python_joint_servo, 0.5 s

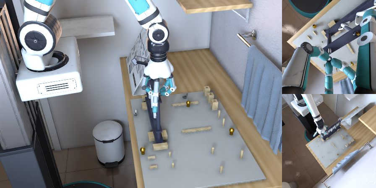R joints 12 19 132 0 29 -6, 437 -78 1002, 0 0 -100, 100 -10 0, 10, tips 0 -13 132, 102 -33 138, 7 10 132, -8 11 132, -102 -33 139. Torso joints 801. Camera 199 -989 1635, 15 82 -55, 97 -22 -6
arm.servo_j([0.205, 0.335, 2.296, 0.002, 0.510, -0.107])
arm.gripper.move(0.010)
arm.move_thumb(0.000, -0.013, 0.132)
arm.move_index(0.102, -0.033, 0.138)
arm.move_middle(0.007, 0.010, 0.132)
arm.move_ring(-0.008, 0.011, 0.132)
arm.move_little(-0.102, -0.033, 0.139)
torso.move(0.801)

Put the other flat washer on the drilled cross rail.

arm.servo_j([0.193, 0.332, 2.314, 0.006, 0.496, -0.098])
arm.gripper.move(0.000)
arm.move_thumb(0.000, -0.010, 0.130)
arm.move_index(0.103, -0.034, 0.138)
arm.move_middle(0.005, 0.008, 0.130)
arm.move_ring(-0.006, 0.009, 0.130)
arm.move_little(-0.102, -0.033, 0.138)
